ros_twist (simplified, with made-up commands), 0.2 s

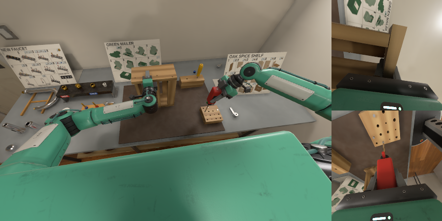R 473 -329 209, 6 51 -86, -99 12 0, 42. L 638 15 277, 100 -1 0, 0 0 100, 18. Base. Head -9 58. Camera 124 -12 706, 52 -8 -85, -15 -99 0

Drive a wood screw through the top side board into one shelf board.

right_twist: {linear: {x: 0.001, y: -0.001, z: 0.050}, angular: {x: 0.00, y: 0.00, z: 0.00}}
right_gripper: {position: 0.032}
left_twist: {linear: {x: 0.000, y: 0.000, z: 0.000}, angular: {x: 0.00, y: 0.00, z: 0.00}}
left_gripper: {position: 0.000}
cmd_vel: {linear: {x: 0.000, y: 0.000}, angular: {z: 0.00}}
head: {pan: 0.00, tilt: 0.00}
